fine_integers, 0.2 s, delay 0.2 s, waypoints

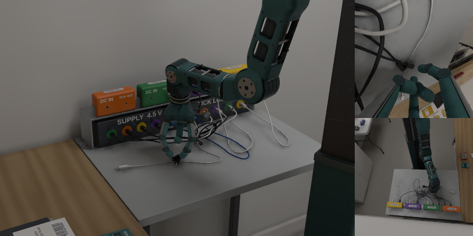R 385 25 855, -27 42 -87, -46 73 50, 29, tips 0 29 106, 17 10 153, -17 10 152. Base. Camera -411 1004 1563, 57 -70 -43, -77 -63 0
38494,2525,85495,8062,-27888,-7420,2922,0,2934,10644,1666,962,15259,-1746,1008,15235,0,0,0

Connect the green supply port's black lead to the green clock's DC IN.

38379,2437,84791,6925,-28455,-7614,2915,0,2990,10628,1692,942,15255,-1753,1019,15231,24,0,-8
